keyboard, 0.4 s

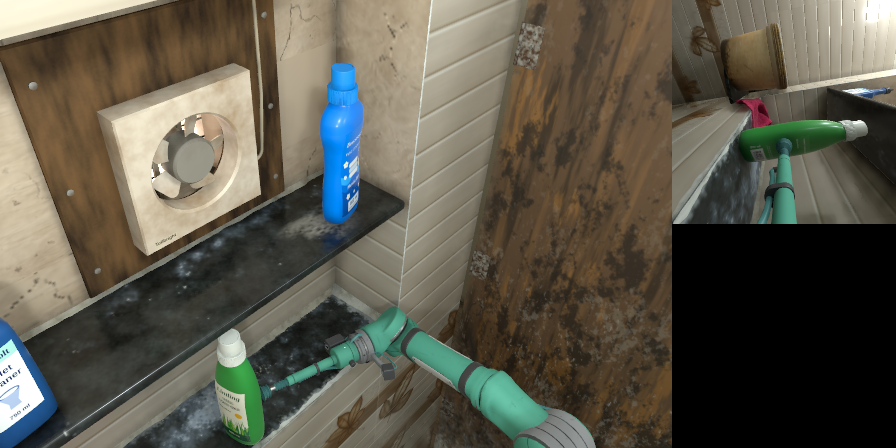R -134 913 634, -86 -1 -51, 1 -100 0, 0. Camera 1009, 0 62 78, 100 -1 0

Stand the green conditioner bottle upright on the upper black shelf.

> a13 s7
